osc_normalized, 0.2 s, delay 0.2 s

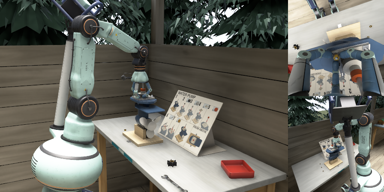R 302 56 982, -1 0 -100, 74 67 -1, 22, tips 0 -19 133, 16 10 133, -17 9 133. Base. Camera -430 -1376 1313, 46 87 -20, 88 -47 0

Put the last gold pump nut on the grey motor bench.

[0.000, 0.000, 0.000, 0.000, 0.000, 0.000, 0.93, 0.000, 0.018, 0.000, -0.025, -0.013, 0.001, 0.018, -0.014, 0.001, 0.000, 0.000, 0.000]
